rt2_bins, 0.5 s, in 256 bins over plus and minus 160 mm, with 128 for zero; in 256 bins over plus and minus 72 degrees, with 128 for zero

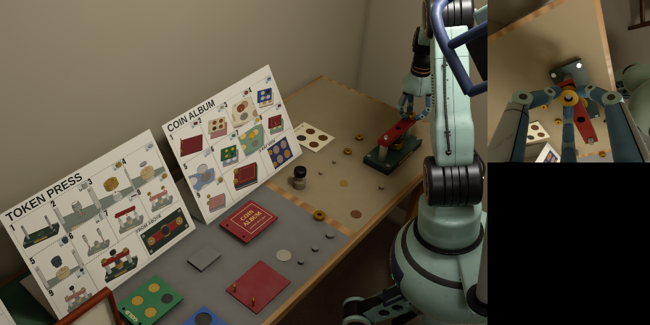R -22 -455 118, 0 -1 -100, -2 100 -1, 26, tips 0 -21 146, 18 10 146, -18 9 146. Base. Camera 343 1015 1132, 8 -76 -65, -99 -10 0

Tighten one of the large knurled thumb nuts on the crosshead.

0 128 128 128 128 128 132 232 128 118 132 142 135 135 115 137 135 128 128 128
